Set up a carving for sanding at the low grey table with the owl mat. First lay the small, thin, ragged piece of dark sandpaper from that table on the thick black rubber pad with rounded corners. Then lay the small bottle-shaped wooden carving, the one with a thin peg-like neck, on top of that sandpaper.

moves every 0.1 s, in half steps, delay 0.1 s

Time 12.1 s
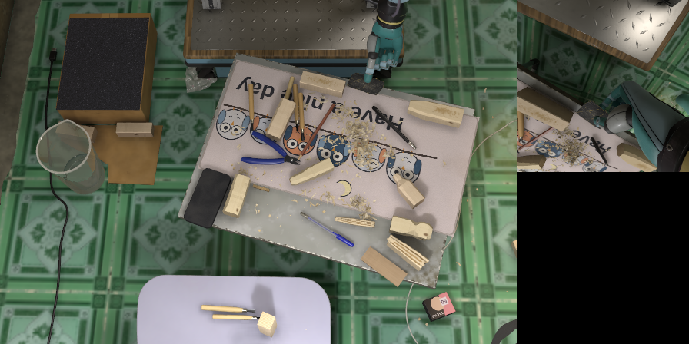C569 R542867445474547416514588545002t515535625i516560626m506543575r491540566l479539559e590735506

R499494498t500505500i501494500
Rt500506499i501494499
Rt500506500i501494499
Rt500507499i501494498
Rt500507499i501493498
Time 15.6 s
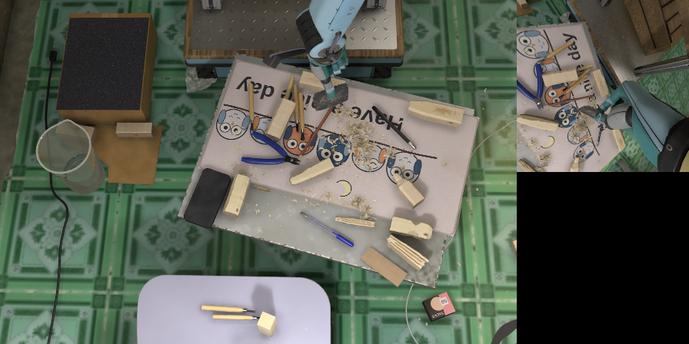C569 R514830416531587462480545587000t515539625i516554626m506543568r490541561l479540555e524679418

R415484434504456485500
R412490434500456486500
R410494435497456485500
R409498436493458486500
R407504437489460483500
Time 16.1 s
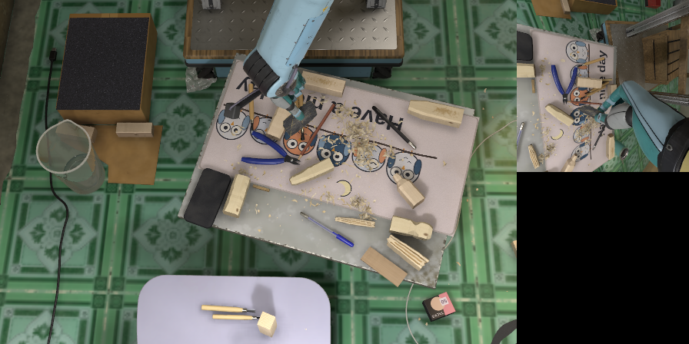C569 R494828401553582479456548576000t515539625i516554626m506543568r490541561l479540555e511682411

R405508438484460484500
R405514441480462485500
R403520442476464485500
R403526445473466485500t500508498
R402532448470470484500
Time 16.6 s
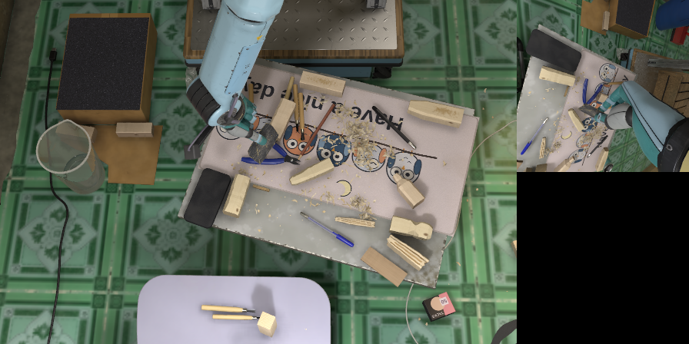C569 R476830389566573485444562556000t515539625i516554626m506543568r490541561l479540555e486687405

R400536452467474483500
R401542456464478483500
R404552461462482482500
R409558465462486482500
R424560474467490483500
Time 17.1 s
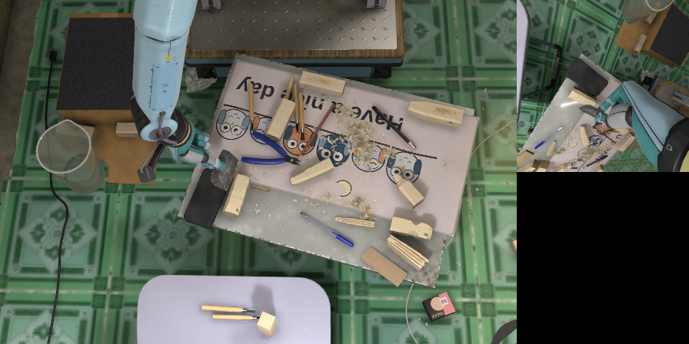C569 R455840379578560482446580527000t515540625i516554626m506543568r490541561l479540555e450698406

R444556482476492485500
R467544491484494491500
R485524496492496496500
R494508499
hold
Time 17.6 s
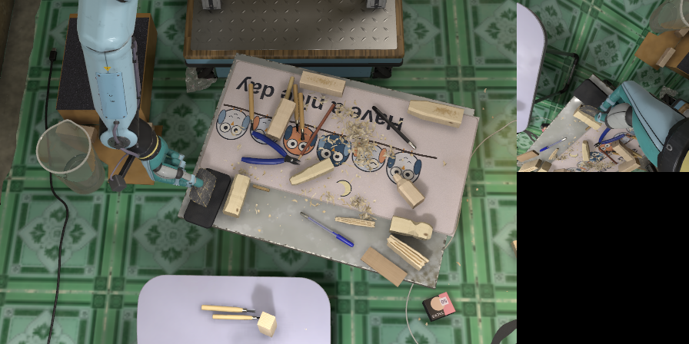C569 R446849375584550479452587512000t515540625i516554626m506543568r490541561l479540555e435709410

hold
hold
R500498500
hold
R503502501
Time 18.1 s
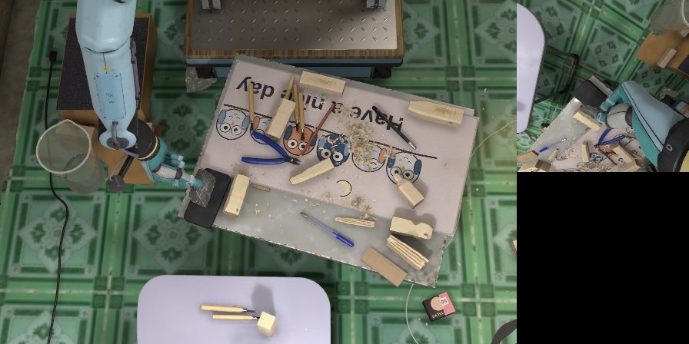C569 R445850375584550479452587512000t515540625i516554626m506543568r490541561l479540555e435709410

R510518501
R516534502
R517544500
R514540500
R508534502
